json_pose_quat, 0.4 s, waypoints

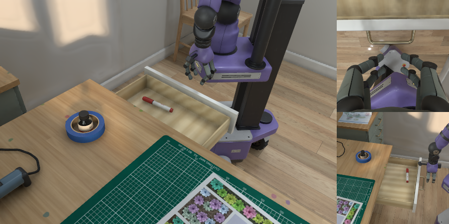R 205 244 719, -5 -5 -100, 72 -70 0, 37, tips 18 -27 146, 18 26 146, -18 26 146, -18 -26 147. Camera 465 1176 1373, -12 -74 -66, -99 11 6
{"arm": {"position": [0.205, 0.244, 0.719], "rotation": [0.013, 0.921, 0.389, -0.030], "gripper": 0.037, "thumb": [0.018, -0.027, 0.146], "index": [0.018, 0.026, 0.146], "middle": [-0.018, 0.026, 0.146], "ring": [-0.018, -0.026, 0.147]}}

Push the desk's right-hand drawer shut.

{"arm": {"position": [0.211, 0.249, 0.661], "rotation": [0.014, 0.921, 0.389, -0.032], "gripper": 0.040, "thumb": [0.018, -0.028, 0.146], "index": [0.018, 0.028, 0.147], "middle": [-0.018, 0.028, 0.147], "ring": [-0.018, -0.028, 0.147]}}
